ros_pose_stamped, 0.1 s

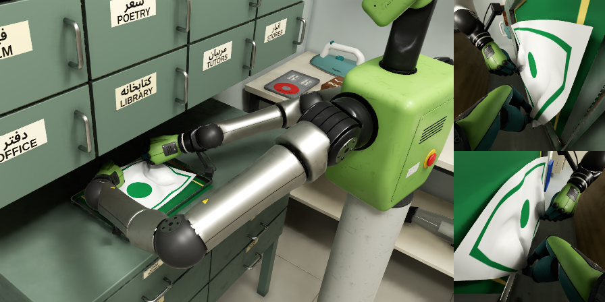R 610 272 894, 86 2 -52, -2 100 1, 0, tips 14 38 126, 17 51 125, 6 45 63, -10 43 56, -22 41 51. L 583 455 895, 86 13 -50, -15 99 0, 0, tips 6 -46 122, 18 -50 124, 7 -45 63, -10 -43 56, -22 -42 51. Camera -371 928 1706, 58 -59 -55, -67 -73 8
right_pose: {position: {x: 0.6101, y: 0.2723, z: 0.8940}, orientation: {x: -0.004, y: 0.870, z: 0.009, w: 0.492}}
right_gripper: {position: 0.0000}
right_thumb: {thumb_x: 0.0140, thumb_y: 0.0382, thumb_z: 0.1256}
right_index: {index_x: 0.0167, index_y: 0.0506, index_z: 0.1253}
right_middle: {middle_x: 0.0063, middle_y: 0.0446, middle_z: 0.0629}
right_ring: {ring_x: -0.0098, ring_y: 0.0428, ring_z: 0.0558}
right_little: {little_x: -0.0218, little_y: 0.0414, little_z: 0.0512}
left_pose: {position: {x: 0.5826, y: 0.4548, z: 0.8954}, orientation: {x: -0.063, y: 0.864, z: 0.037, w: 0.499}}
left_gripper: {position: 0.0000}
left_thumb: {thumb_x: 0.0063, thumb_y: -0.0463, thumb_z: 0.1217}
left_index: {index_x: 0.0176, index_y: -0.0495, index_z: 0.1241}
left_middle: {middle_x: 0.0068, middle_y: -0.0455, middle_z: 0.0626}
left_ring: {ring_x: -0.0100, ring_y: -0.0428, ring_z: 0.0558}
left_little: {little_x: -0.0217, little_y: -0.0416, little_z: 0.0510}

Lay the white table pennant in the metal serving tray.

right_pose: {position: {x: 0.6150, y: 0.2730, z: 0.8766}, orientation: {x: -0.004, y: 0.880, z: 0.009, w: 0.474}}
right_thumb: {thumb_x: 0.0170, thumb_y: 0.0607, thumb_z: 0.1171}
right_index: {index_x: 0.0207, index_y: 0.0295, index_z: 0.1162}
right_middle: {middle_x: 0.0063, middle_y: 0.0441, middle_z: 0.0637}
right_ring: {ring_x: -0.0107, ring_y: 0.0425, ring_z: 0.0559}
right_little: {little_x: -0.0212, little_y: 0.0406, little_z: 0.0520}
left_pose: {position: {x: 0.5867, y: 0.4556, z: 0.8784}, orientation: {x: -0.066, y: 0.878, z: 0.041, w: 0.472}}
left_thumb: {thumb_x: 0.0164, thumb_y: -0.0584, thumb_z: 0.1175}
left_index: {index_x: 0.0198, index_y: -0.0374, index_z: 0.1186}
left_middle: {middle_x: 0.0068, middle_y: -0.0456, middle_z: 0.0626}
left_ring: {ring_x: -0.0105, ring_y: -0.0424, ring_z: 0.0562}
left_little: {little_x: -0.0212, little_y: -0.0415, little_z: 0.0515}
